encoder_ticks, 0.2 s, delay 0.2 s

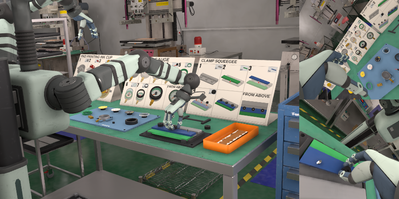R joints 110 7 -1 52 64 -100 131, 483 -318 846, -1 -1 -100, -91 42 0, 16, tips 18 26 104, 20 52 105, 6 59 106, -9 36 47. L joints 169 17 57 86 75 -41 -28, 442 122 1219, 0 0 -100, -100 0 0, 81, tips 13 10 103, 18 -89 104, 3 -89 105, -11 -90 102. Torso joints 627. Base. Camera -611 -1126 1298, 74 63 -24, 64 -77 -6
3301,2132,2033,2634,2780,914,3540,16,18,26,104,20,52,105,6,59,106,-9,36,47,3975,2240,2691,3022,2900,1577,1731,81,13,10,103,18,-89,104,3,-89,105,-11,-90,102,627,0,0,2048

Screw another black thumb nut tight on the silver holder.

3314,2128,2026,2643,2772,907,3537,43,12,9,104,20,69,104,6,69,106,-9,35,51,3976,2240,2691,3024,2901,1577,1732,81,13,10,103,18,-89,104,3,-89,105,-11,-90,102,627,0,0,2048
